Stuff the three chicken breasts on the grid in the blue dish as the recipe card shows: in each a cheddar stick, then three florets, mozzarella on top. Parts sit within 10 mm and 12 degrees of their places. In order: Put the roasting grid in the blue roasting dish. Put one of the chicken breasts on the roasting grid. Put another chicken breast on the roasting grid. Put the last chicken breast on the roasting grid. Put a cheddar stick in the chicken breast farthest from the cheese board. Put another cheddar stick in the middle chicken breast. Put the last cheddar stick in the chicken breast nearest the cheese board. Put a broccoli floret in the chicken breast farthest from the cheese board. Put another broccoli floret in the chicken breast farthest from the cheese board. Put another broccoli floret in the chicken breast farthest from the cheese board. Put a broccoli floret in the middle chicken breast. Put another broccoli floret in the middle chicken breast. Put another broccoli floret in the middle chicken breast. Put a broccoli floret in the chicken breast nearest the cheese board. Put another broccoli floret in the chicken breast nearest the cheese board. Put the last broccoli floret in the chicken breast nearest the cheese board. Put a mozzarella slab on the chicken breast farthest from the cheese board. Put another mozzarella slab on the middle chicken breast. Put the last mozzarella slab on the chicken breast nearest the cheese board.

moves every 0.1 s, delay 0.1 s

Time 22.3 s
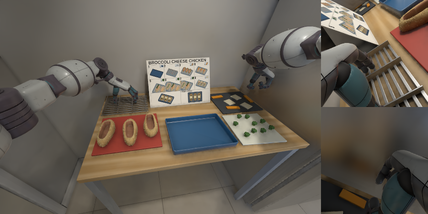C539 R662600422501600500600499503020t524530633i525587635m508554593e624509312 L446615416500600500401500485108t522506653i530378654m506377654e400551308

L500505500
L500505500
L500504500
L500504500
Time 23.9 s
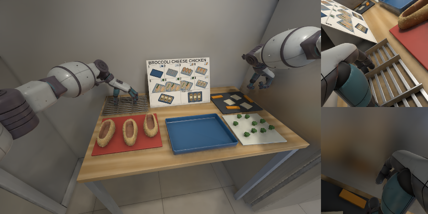C539 R662600422501600500600499503020t524530633i525587635m508554593e624509312 L446618416500600500401500485108t522506653i530378654m506378654e400552308

hold
L498500500t500499500i500503500m500502500
L497500499499500500500t500495500i500506500m500505500
Lt500492500i500509500m500509500
L500499500t500490500i500506500m500510500
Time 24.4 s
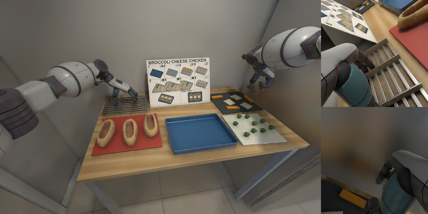C539 R662600422501600500600499503020t524530633i525587635m508554593e624509312 L445617416500600500401500485104t522505653i530381654m506379654e400552308

Lt500491500i500506500m500505500
Lt500496500i500500501m499500500
Lt500496500i500505500m500502500
L500499500t500481500i500515501m500508500
L500499500t501466498i500525499m501514499
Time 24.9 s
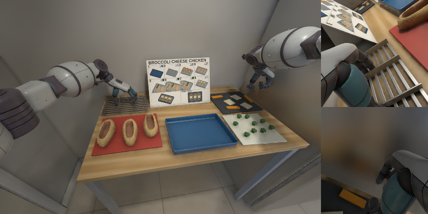C539 R662600422501600500600499503020t524530633i525587635m508554593e624509312 L445617416500600499401500485089t522496653i530387655m506386654e400552308

L500497500t502460496i500527499m500514499
L500490500t502459495i499527498m500515498
L500480500
L500467500
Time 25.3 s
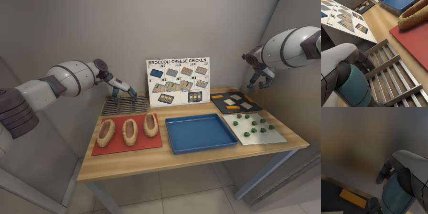C539 R662600422501600500600499503020t524530633i525587635m508554593e624509311 L445616415500600499401500485085t522494654i530389655m506389655e400551308

L500460496t502461495
L503465480
L505478461t502463496i500525499m501514499
L505491449t502465497i500523499m501512499e447495464
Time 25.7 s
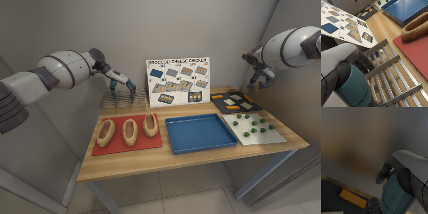C539 R662600422501600500600499503020t524530633i525587635m508554593e623509311 L446602412500600500401500485085t522494654i529389655m505389654e394545305

L507496445t501468497i500522499e452496465
L514499446t501469498i500521499m500511499e461498468
L521501449t501470498i499520499e469499472
L531501455t501471498e480498481
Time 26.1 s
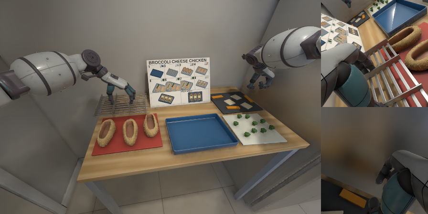C539 R662599422501600500600499503020t524530633i525587635m508554593e624509312 L449600394499600500401499485085t522494654i530389655m506389655e375543291

L539502461i499519499m500510499e490498490
L546500469t501468498i500521499m500511499e500498500
L549500475e507497507
L552500481e514497514
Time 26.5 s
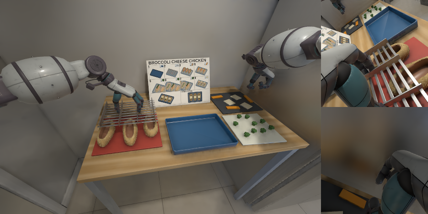C539 R662600422501600500600499503020t524530633i525587635m508554593e624509312 L462601376499600500401499485085t522495654i529389655m506389655e369542287

L553499485e518496517
L554499487t502467497e522496519
L554498487e523496519
L554499487e526496520
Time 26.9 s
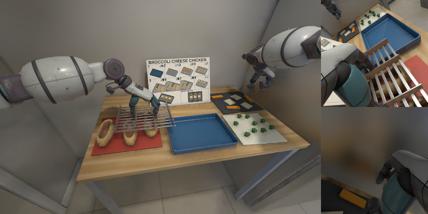C539 R662600422501600500600499503020t524530633i525587635m508554593e624509312 L487601367499600499401499485085t521495654i530390655m506389655e377540293

L553500487e527496520
L553498488e529494520
L553500487t501468498e531495520
L554498487e534494520
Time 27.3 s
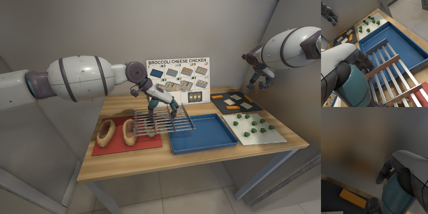C539 R662600422501600500600499503020t524530633i525587635m508554593e624509312 L509601362500600499401499485085t522494653i530390655m506389655e389538302

L554498487e535494519
L553500487e536496518
L552502488e538495517
L548504489e536498515
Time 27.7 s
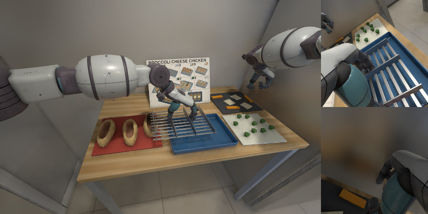C539 R662600422501600500600499503020t524530633i525587635m508554593e624509312 L532601356500600499401499485085t522495654i530390655m506389655e404536310

L541505490t502467497e532499512
L529508493501500500500
L519506496
L509504497
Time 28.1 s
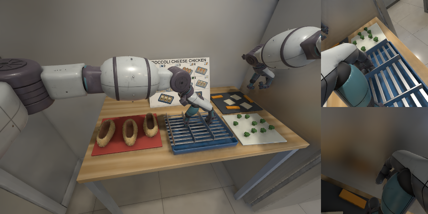C539 R662600422501600500600499503020t524530633i525587635m508554593e623509312 L549604352499600499401499486085t522495653i530390655m506389655e417535315

L503500499
Lt501468498m501511499
hold
Lt501469498i499520499
